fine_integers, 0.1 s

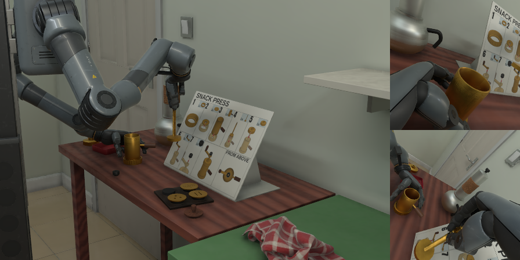R 437 -72 245, 8 14 -99, 11 98 15, 1, tips 17 37 123, 24 54 124, 6 53 124, -14 42 56. L 321 97 42, 30 -83 -47, -94 -34 0, 90, tips 17 6 124, 28 -100 125, 6 -100 125, -13 -41 66. Base. Camera -4 -1684 616, 29 92 -27, 95 -30 0
43653,-7228,24549,1729,30605,2292,65,1704,3650,12313,2416,5434,12389,560,5297,12433,-1353,4248,5645,32129,9678,4169,18688,-13096,11182,9014,1662,641,12384,2848,-10031,12501,560,-10014,12456,-1314,-4055,6648,0,0,0

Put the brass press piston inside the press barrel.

40608,-2588,24927,387,30686,2475,0,1806,5051,11815,2369,4821,12167,560,4596,12065,-1340,4252,5637,32115,9688,4175,18683,-13098,11184,8984,1672,645,12401,2886,-10008,12507,560,-9994,12457,-1333,-4053,6659,0,0,-2
